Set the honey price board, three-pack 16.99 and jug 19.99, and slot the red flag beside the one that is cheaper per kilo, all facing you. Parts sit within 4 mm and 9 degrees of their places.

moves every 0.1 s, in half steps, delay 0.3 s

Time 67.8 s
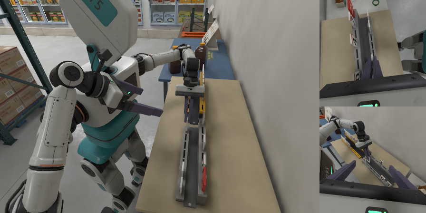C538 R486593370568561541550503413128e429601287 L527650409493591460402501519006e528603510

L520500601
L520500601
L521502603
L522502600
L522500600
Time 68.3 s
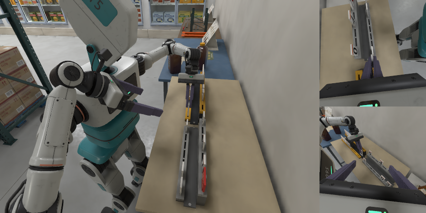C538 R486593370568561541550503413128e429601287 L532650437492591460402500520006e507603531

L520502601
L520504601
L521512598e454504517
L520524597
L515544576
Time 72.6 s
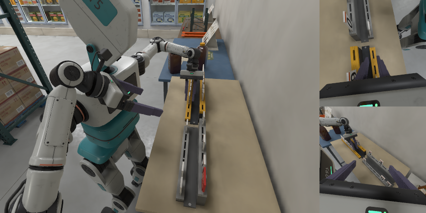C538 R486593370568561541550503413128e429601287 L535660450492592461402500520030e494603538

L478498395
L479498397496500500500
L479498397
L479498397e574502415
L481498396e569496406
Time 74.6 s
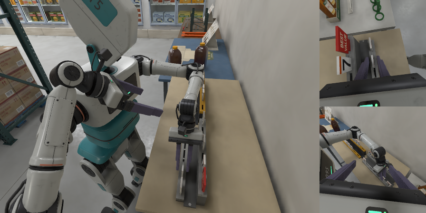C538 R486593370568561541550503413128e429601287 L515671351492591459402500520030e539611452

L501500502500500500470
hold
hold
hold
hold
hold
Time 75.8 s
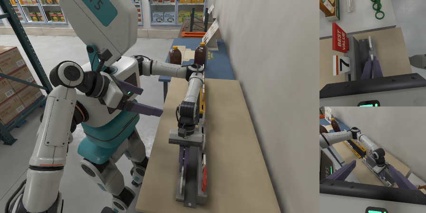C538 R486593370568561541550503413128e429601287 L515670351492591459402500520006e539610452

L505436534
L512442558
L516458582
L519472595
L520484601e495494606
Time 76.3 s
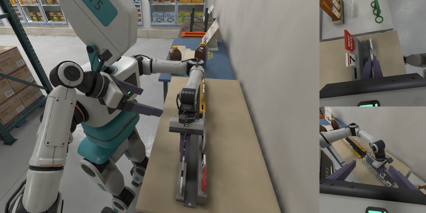C538 R486593370568561541550503413128e429601287 L516656359492591458402501520006e540604459

L520492601e487496608
L520496601e478498604
L521496603
L521494603
L521496603
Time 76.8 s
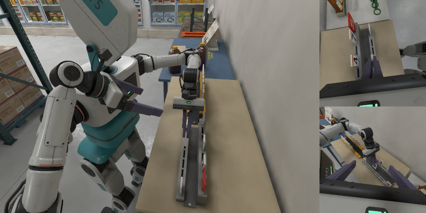C538 R486593370568561541550503413128e428601287 L522651386492590458402501520006e538602488

L520496601
L520496601
L521494603
L520494601
L520496601
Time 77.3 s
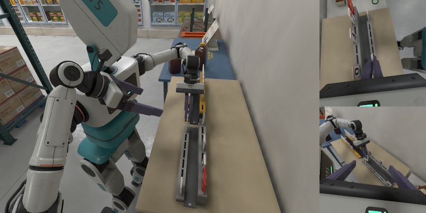C538 R486593370568561541550503413128e429601287 L528650418492590458402501520006e523604516

L522496600
L522494600
L520496601
L520502601
L521516598
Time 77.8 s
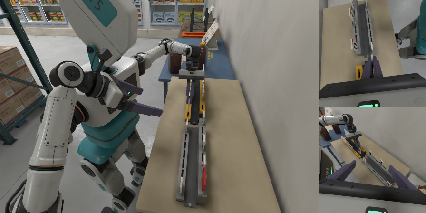C538 R486593370568561541550503413128e429601287 L534648443492590458402501520006e501603535

L520534592e447502520
L512556567e461502513
L508572535e479500507
L505566513
L502548503
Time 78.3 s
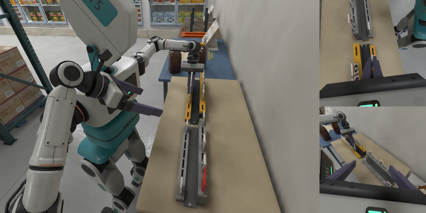C538 R486592370568561541550503413128e429601287 L539655468492590458402500520006e485602542

L498528501
L500508500500500500500
hold
hold
L499500498
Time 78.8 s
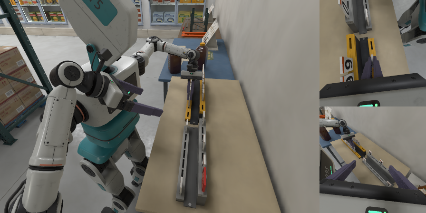C538 R486593370568561541550503413128e428601287 L539667470492591459402500520006e484602542

L499502498
L498506501
L498510501
L500510500
L500510500
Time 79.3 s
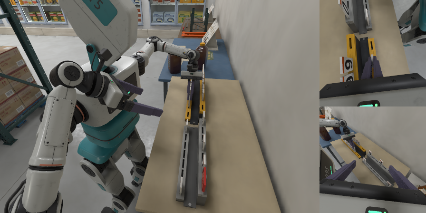C538 R486593370568561541550503413128e428601287 L539667470492591459402500520006e484602542

L500512500
L500512500
L499512498
L499510498
L500510500
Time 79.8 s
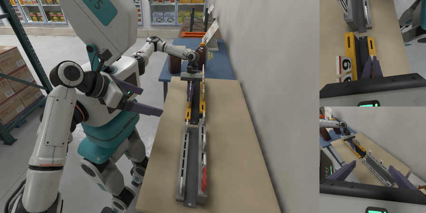C538 R486593370568561541550503413128e428601287 L539670470492591459402500520006e484602542

L500508500
hold
hold
L499500498500500500524
hold
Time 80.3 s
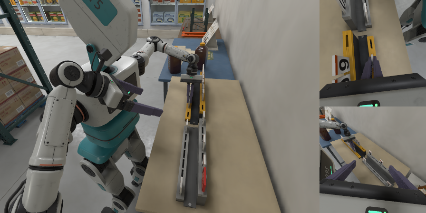C538 R486593370568561541550503413128e428601287 L539672470492591459402500520006e484602542

hold
hold
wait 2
L502492499
L501468497
L499448487
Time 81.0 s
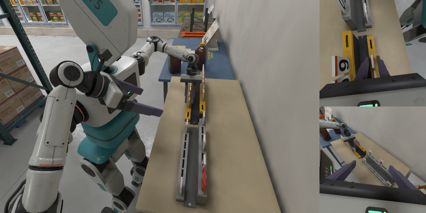C538 R486593370568561541550503413128e428601287 L539672470492591459402500520030e484602542

L498442455
L497446426
L494458407
L493470398
L494476396498500501500
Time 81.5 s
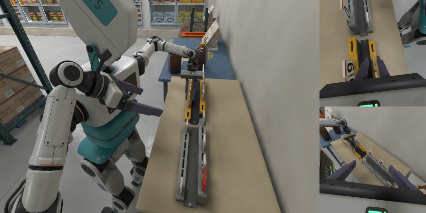C538 R486593370568561541550503413128e428601287 L539661463492591459402500520030e490602540

L494480396
L496482395
L496480395497500499500
Re498500501 L494480396e573494429
L494482396
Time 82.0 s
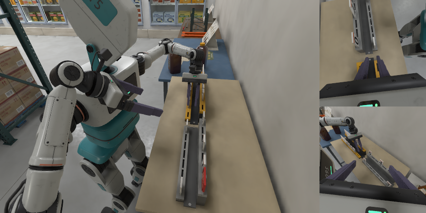C538 R486593370568561541550503413128e429601287 L537654435491591459402500520030e513604527

L494480396497500499500
L494480396
L494480396
L494482396497498499500
L494482396e531480404
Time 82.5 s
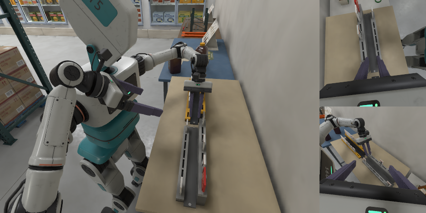C538 R486593370568561541550503413128e428600287 L535648405491590458402500520030e532602504

L496480395497500499500
L494480396
L494482396498500501500
L497480396
L497482396496500500500
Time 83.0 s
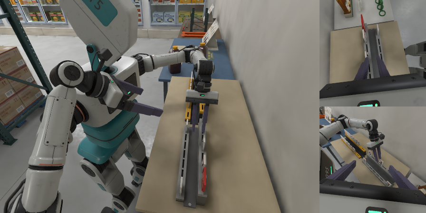C538 R486593370568561541550503413128e428600287 L533643376491590457402500520030e540597475

L494484396
L494492396
L496514399
L498538414
L500564447
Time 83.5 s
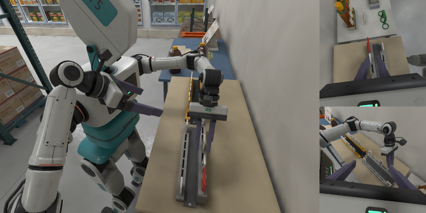C538 R486593370568561541550503413128e428600287 L531638343490590457402499520030e537594446

L502574476
L503562494
L502542499
L501520502
hold
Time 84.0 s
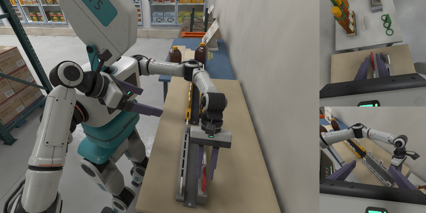C538 R486593370568561541550503413128e428600287 L531653330490589456402499520030e534601434

hold
L500500500
L500500500500500500470
hold
hold
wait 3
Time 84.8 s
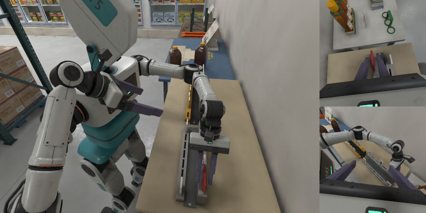C538 R486593370568561541550503413128e428600287 L531656330491589456402500520030e534603435

hold
hold
L500496500
L500486500
L500474500
L500462500
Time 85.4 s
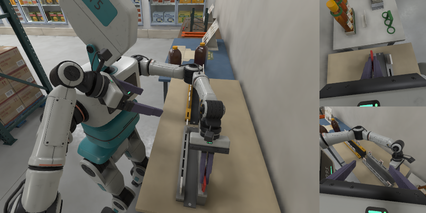C538 R486593370568561541550503413128e428600287 L531656330491589456402500520006e534603435

L500448500
L499428503
L501412513
L501410534
L503426558
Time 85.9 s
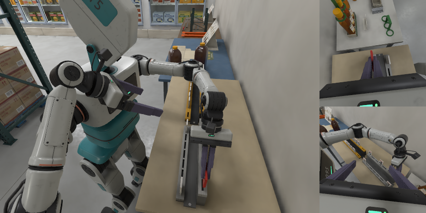C538 R486593370568561541550503413128e428600287 L531643331491589456402500520006e533596434

L503460583
L505494598
L505518603e524512604
L502532602
L502536602
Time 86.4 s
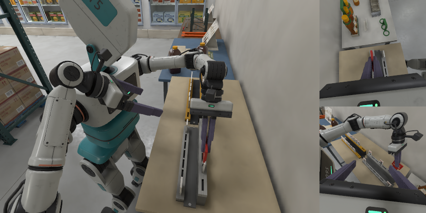C538 R486593370568561541550503413128e428601287 L532627349492589455402501520006e538590451

L502536602
L504538601
L504538601
L502536602
L502536602
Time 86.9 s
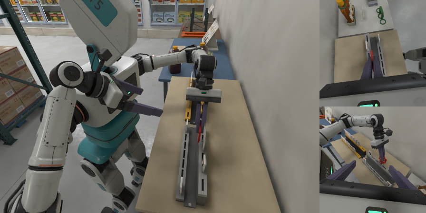C538 R486593370568561541550503413128e428601287 L533636377491589455402500520006e539597480

L504536601
L504536601
L503534599
L503534599
L504536601
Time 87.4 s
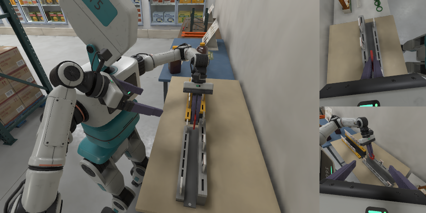C538 R486593370568561541550503413128e428601287 L534646405491589455402500520006e529603508

L502536602
L501536600
L504536597
L503538588
L503538571
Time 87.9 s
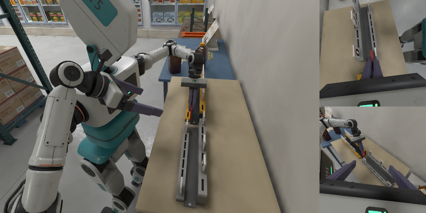C538 R486593370568561541550503413128e428601287 L535656434491589455402500520006e508604531

L502536545
L502530520
L501516506
L501504502
hold
